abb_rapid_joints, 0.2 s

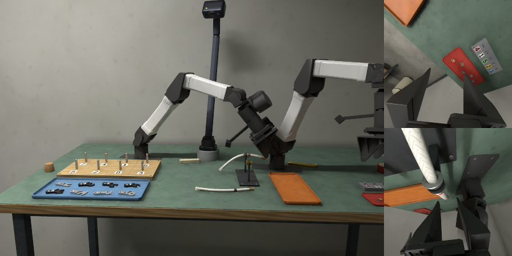R joints 78 41 63 39 75 -19, 146 250 80, -14 61 -78, -98 -21 0, 39. L joints -49 24 71 78 87 1, 308 567 140, 13 7 -99, -76 65 -5, 75. Camera 1329 269 406, -95 -25 -19, -25 97 0
T_ROB_R: MoveAbsJ [78.0,41.4,63.1,39.5,74.9,-19.3], vmax, fine, tool0;
T_ROB_R: g_MoveTo 38.5;
T_ROB_L: MoveAbsJ [-48.6,23.5,70.9,77.8,87.0,1.0], vmax, fine, tool0;
T_ROB_L: g_MoveTo 75.0;

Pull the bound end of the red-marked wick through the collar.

T_ROB_R: MoveAbsJ [78.0,41.3,62.1,43.9,74.7,-19.5], vmax, fine, tool0;
